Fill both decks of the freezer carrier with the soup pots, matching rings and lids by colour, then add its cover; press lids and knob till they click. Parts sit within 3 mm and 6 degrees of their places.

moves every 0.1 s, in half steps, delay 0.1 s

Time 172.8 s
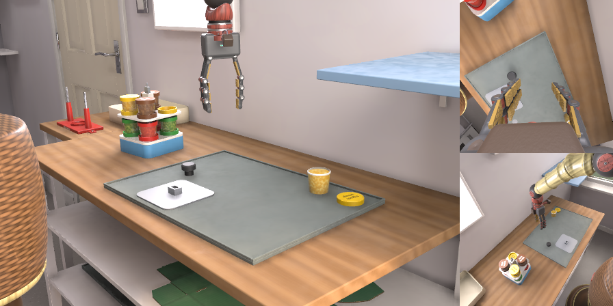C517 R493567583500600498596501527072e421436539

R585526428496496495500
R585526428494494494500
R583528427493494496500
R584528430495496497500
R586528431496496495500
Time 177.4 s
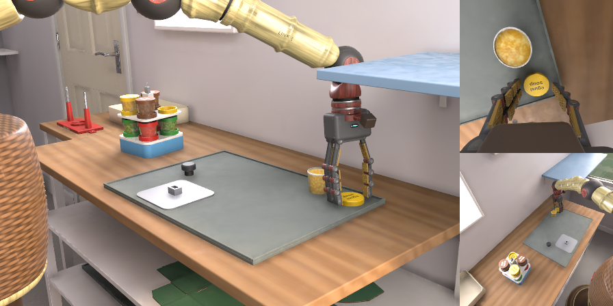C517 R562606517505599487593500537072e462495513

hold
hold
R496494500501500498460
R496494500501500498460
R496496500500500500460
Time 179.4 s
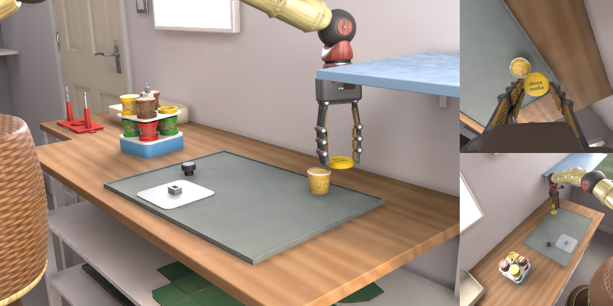C517 R557587527502599486600499508058e459481518

R453464547
R457466545501506503500
R465474535
R479482522
R488492509500500500500
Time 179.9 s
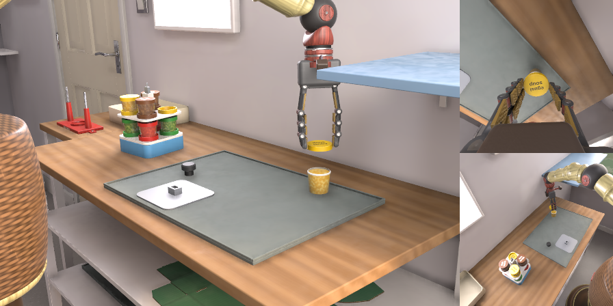C517 R548580538500599486600500496058e454470524

hold
hold
hold
hold
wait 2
R498510492
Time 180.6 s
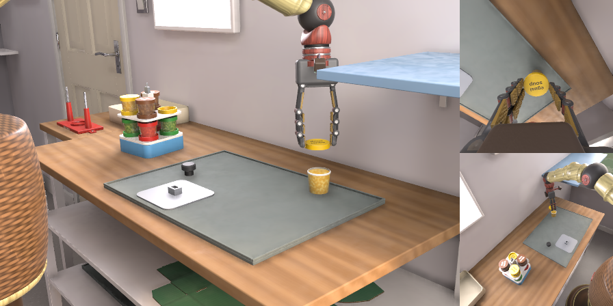C517 R547580538500599486600500496058e453469524

R498526483
R499544477
R499548477
R497544485
R497532494
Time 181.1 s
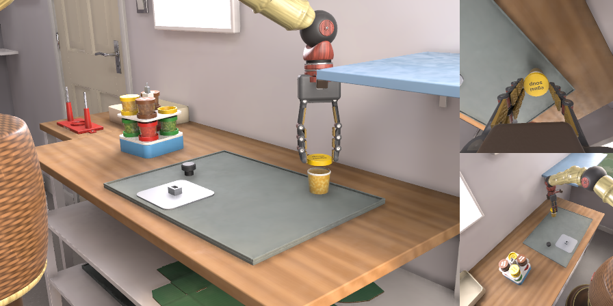C517 R548590534499599486600500496058e455473522

R496518500
R496514500
R496506500
hold
hold
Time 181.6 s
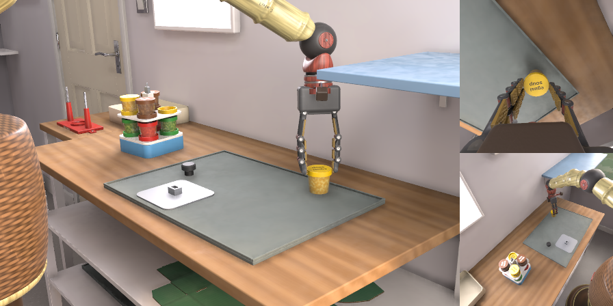C517 R547595533500599486600500496058e456477522

hold
R497496501
R497502501
R497514501
R496522500
R496532500
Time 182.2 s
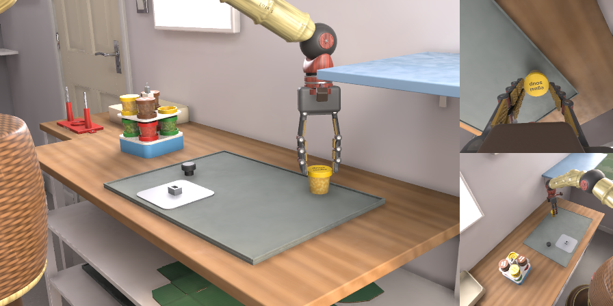C517 R548595534500599486600500496058e456477522

R496538500
hold
hold
hold
hold
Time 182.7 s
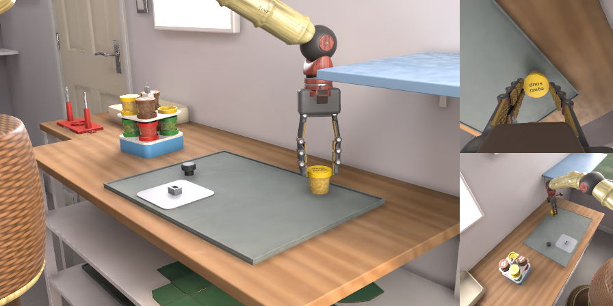C517 R548596534499599486600500496058e457480523

R496508498
R493484501
R485460510
R473436524
R452428546500504500500
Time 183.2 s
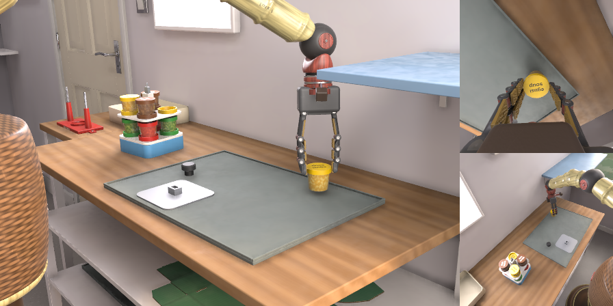C517 R547593535500599486600500496058e456477523

R435438565500510500500
R428454577500522500500
R428464581499532502500
R430470582501538503500
R430470582501538503500
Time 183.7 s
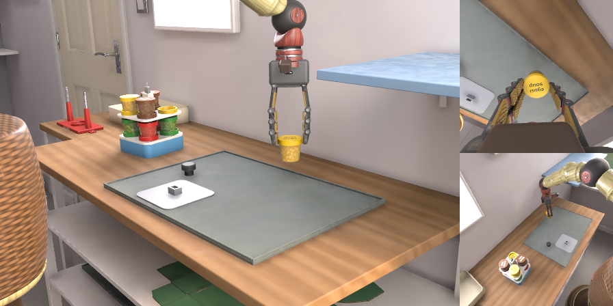C517 R531581552498599486598499479058e446461530

R426470580502538501500
R426468580502538501500
R426468580502540501500
R428468581501540503500
R428470581501540503500
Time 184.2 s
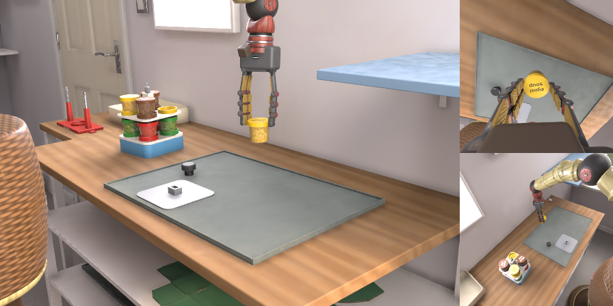C517 R513574573494599488585499448058e437452539

R430468582501538503500
R426470580502538501500
R426470580500538500500
R429468580500538500500
R429468580501538503500
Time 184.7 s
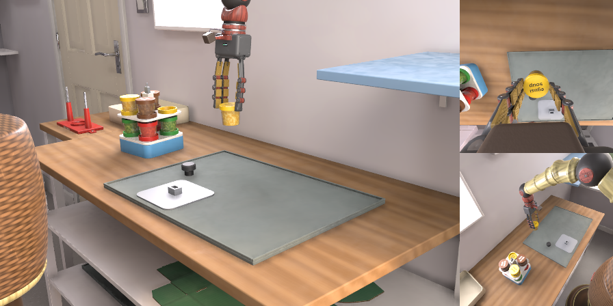C517 R495567594490599491563499422058e427446548

R429468580502538501500
R429470580502540501500
R429470580502540501500
R430470578501538503500
R430470578502538501500
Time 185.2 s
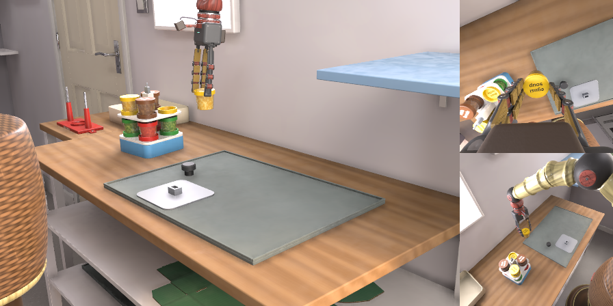C517 R478560615488599495533500406058e417441555

R430468578502538501500
R430468578502538501500
R431468576502538501500
R439470569502534501500
R448474558502528501500
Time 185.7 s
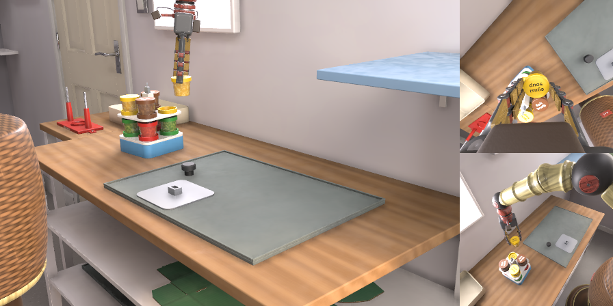C517 R460554635487599500500500400058e408439562

R461480542502522501500
R473486528502516501500
R486490513
hold
hold
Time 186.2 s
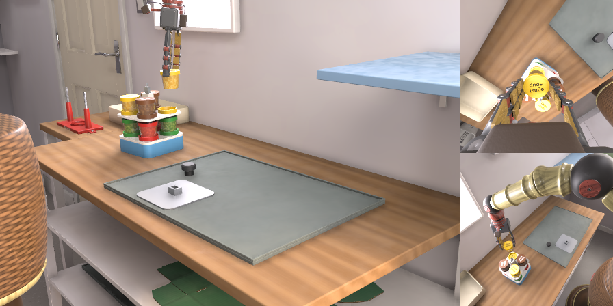C517 R452551644487599502486500401058e403438565

hold
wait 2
R503496495
R504496493
hold
hold
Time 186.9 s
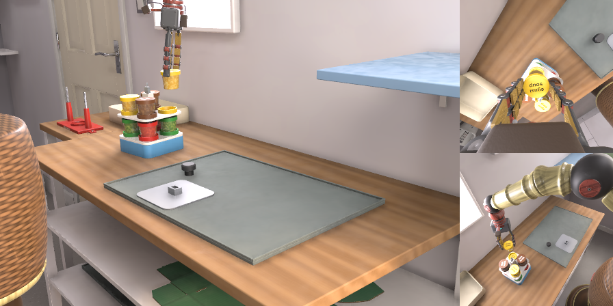C517 R453551644487599502486500401058e404438565

hold
hold
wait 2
R488514498
R479536497
R474556497
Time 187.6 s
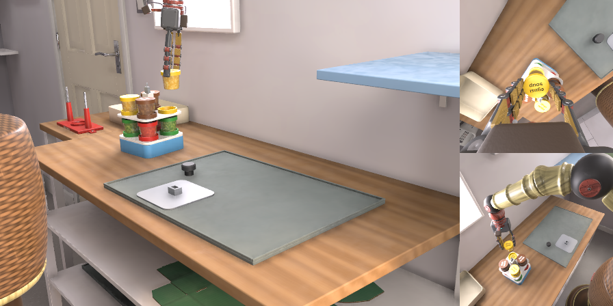C517 R452551644486599502486500401058e403438565

R480562498
R488554498
R495542497
R499528497
R500522496
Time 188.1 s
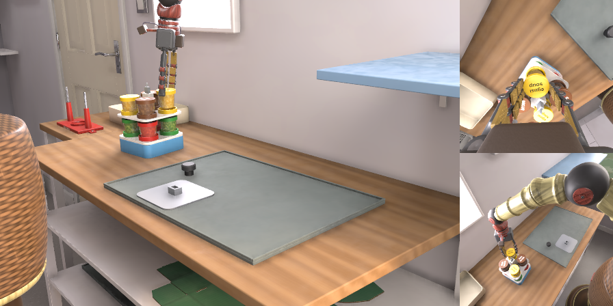C517 R448566644486599502486500401058e404443568

R499510497
R499502497
hold
hold
R499502497500502500514
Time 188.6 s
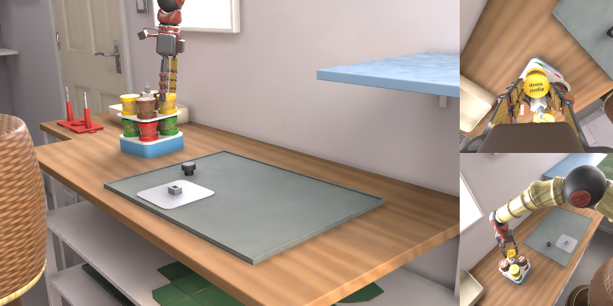C517 R448569644486599502486500401058e405445569

hold
hold
hold
hold
hold
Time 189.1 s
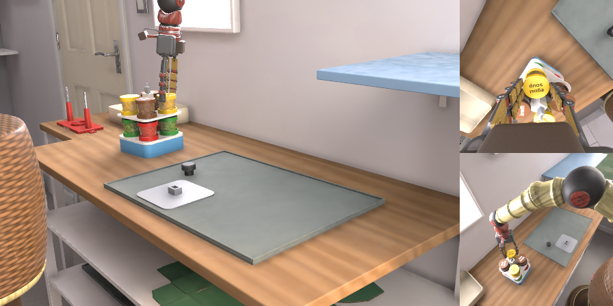C517 R448570644486599502485500401064e405445570

hold
hold
R500482496
R500462496
R503434486
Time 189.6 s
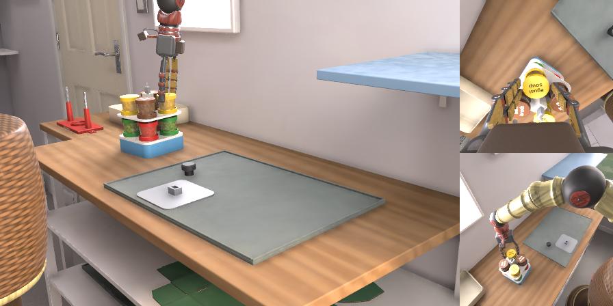C517 R448569644486599502485500401072e404445569

R504416468
R507422442500496500500
R510452414500492500500
R515490394498484499500
R516518388499478497500
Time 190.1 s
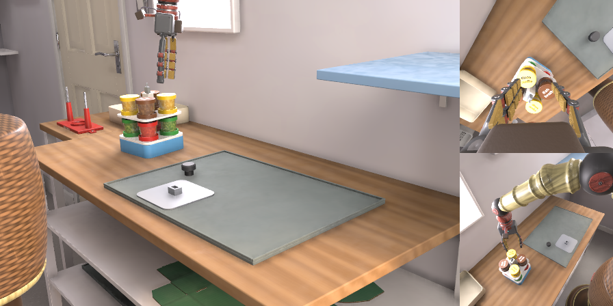C517 R450553634487599502488501401072e401433559

R516536388498474495500
R514542387498472495500
R515542385498472495500
R515542385500472496500
R515542385500472496500
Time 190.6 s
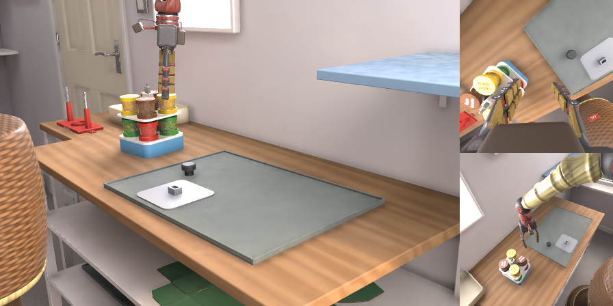C517 R454562606490600500510501401072e401427547

R515542385498472495500
R515540385498472495500
R514540387501472494500
R516542388501472494500
R515542385500472496500
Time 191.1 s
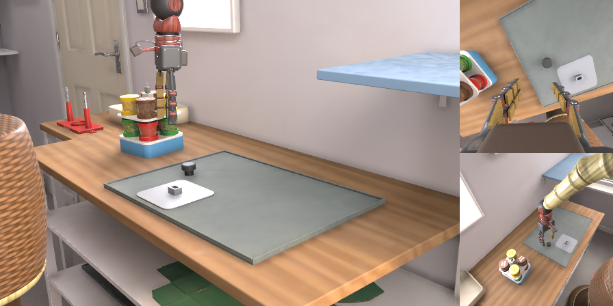C517 R458573577494600499534501406072e404426536

R517542386500472496500
R516540388501472494500
R513540393501474494500
R511534406500476496500
R510528423499482497500
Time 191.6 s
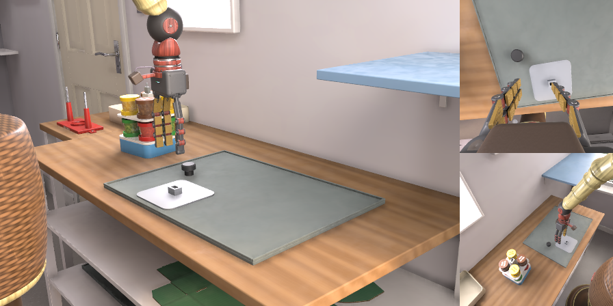C517 R461584549498600500556501417072e409428525

R508518445499488497500
R504510468499492497500
R501502487
hold
hold
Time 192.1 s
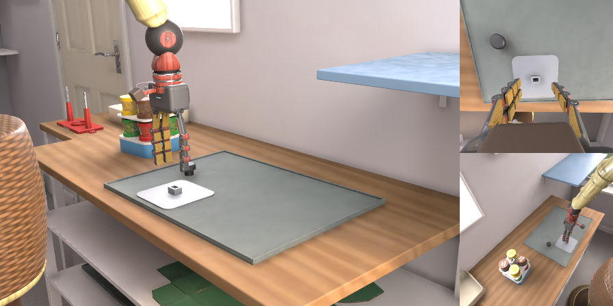C517 R463589537500600501565501424072e413430519

hold
hold
R497498501
R496498503
hold
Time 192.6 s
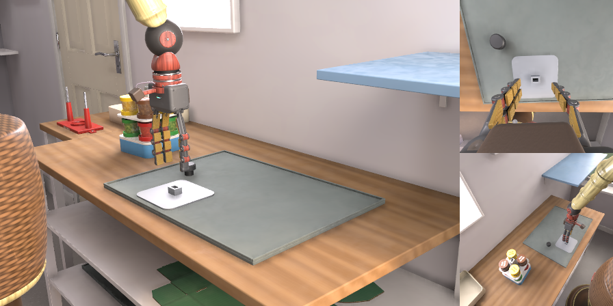C517 R463589537500600500565500424072e413430519

hold
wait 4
R497518501500502500475
R496540503
R495560502
R500560500
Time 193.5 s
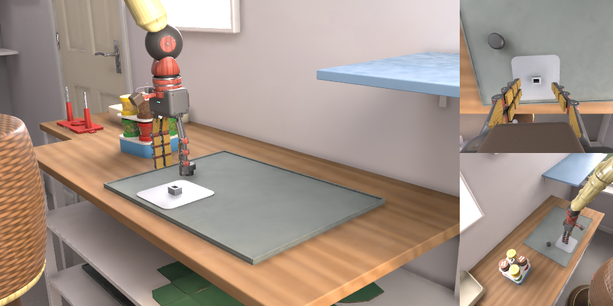C517 R463593537500600500564501423072e415432521

R498552499
R496536498
R496516498
hold
hold
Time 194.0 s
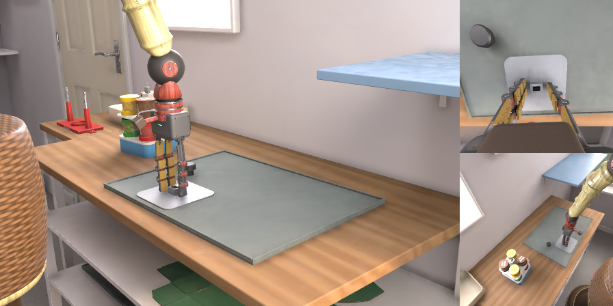C517 R463605537499600500564501423047e422441523

hold
hold
R498496499500500500460
R498496499500500500460
R498496499500500500460
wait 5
R497498501501500498460
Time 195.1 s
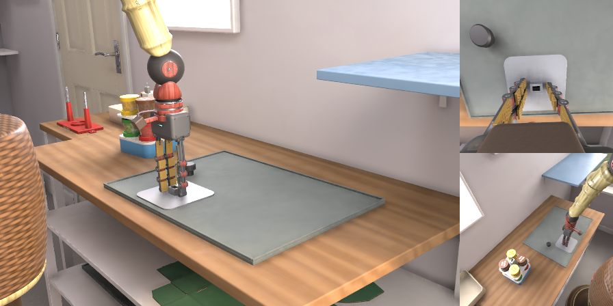C517 R463605537500600500564501423044e422440523

R497498501501500498462
hold
hold
hold
hold
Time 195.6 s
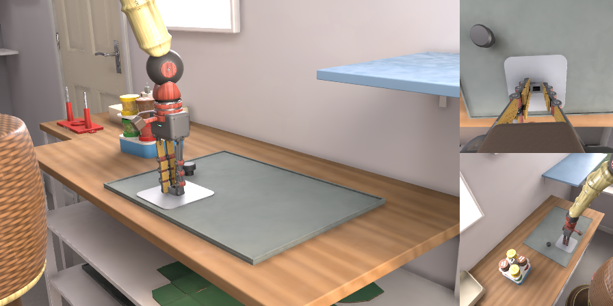C517 R463605538500600501564500423027e422440523

R497484501
R497464505
R493440526
R485426553
R477422579
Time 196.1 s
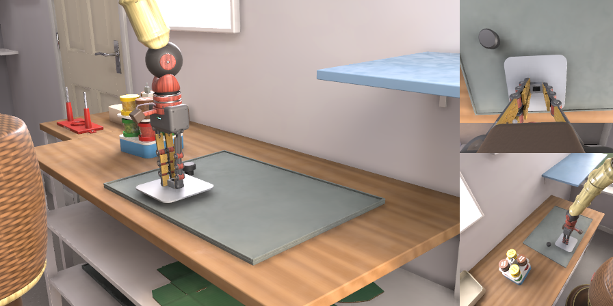C517 R462599539500600501564500423027e418436523

R474426593499498502500
R471432598
R472436601502496501500
R471436603502496501500
R471436603502496501500
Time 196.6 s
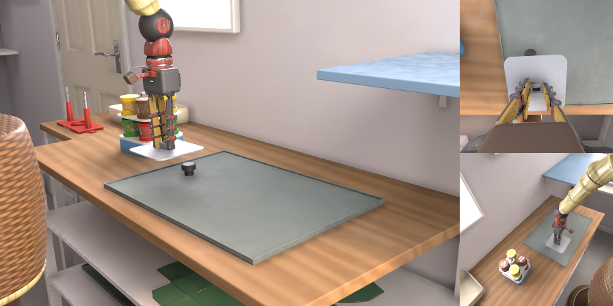C517 R456582562501600500565499424027e405427530

R471436603
R472438601502496501500
R472438601
R472438601502496501500
R472438601
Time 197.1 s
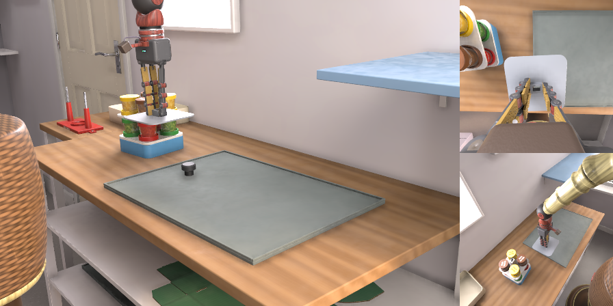C517 R449567588501600499567499426027e395422538

R473438599502496501500
R474440602
R473446604502496501500
R471458607
R469470611502496501500
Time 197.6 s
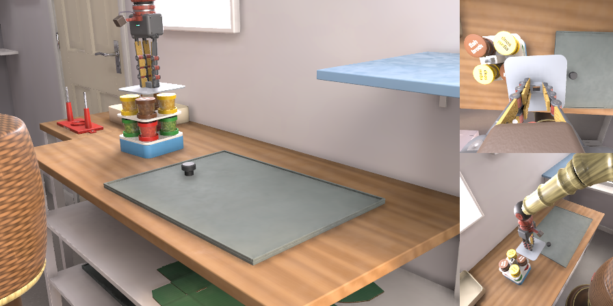C517 R442553614501600499569499428027e390421546

R470484604
R473494595502496501500
R480500574
R485502551
R491502529
